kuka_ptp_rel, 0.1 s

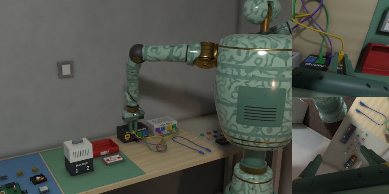R joints 119 1 -109 102 136 -81 115, 344 55 366, 0 0 -100, 0 100 0, 110. L joints 53 97 -111 86 114 -32 28, 160 637 89, 3 1 -100, -65 76 -1, 14. Torso joints 425. Base. Camera -1538 72 812, 92 27 -28, 27 -96 -1

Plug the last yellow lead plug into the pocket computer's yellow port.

R: PTP_REL {A1 0.04, A2 0.03, A3 0.01, A4 0.11, A5 -0.03, A6 0.04, A7 0.06}
L: PTP_REL {A1 -0.89, A2 -2.51, A3 -1.10, A4 -3.32, A5 4.35, A6 1.52, A7 -3.17}
L: GRIP(0.0)
